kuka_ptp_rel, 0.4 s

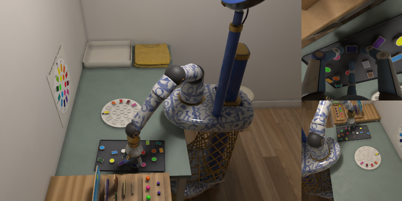R joints -62 52 -22 95 29 38 81, 404 361 34, 0 0 -100, 56 -83 0, 47, tips 0 -31 147, 27 16 146, -27 16 146. Torso joints 575. Base. Camera 347 1234 1262, -3 -74 -67, -100 4 0

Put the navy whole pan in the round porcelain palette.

PTP_REL {A1 0.41, A2 1.30, A3 0.47, A4 -0.50, A5 0.48, A6 -0.82, A7 -0.07}
GRIP(36.9)
SET_thumb({thumb_x 0.0, thumb_y 4.7, thumb_z 0.1})
SET_index({index_x -4.0, index_y -3.1, index_z 0.1})
SET_middle({middle_x 4.1, middle_y -2.1, middle_z 0.0})
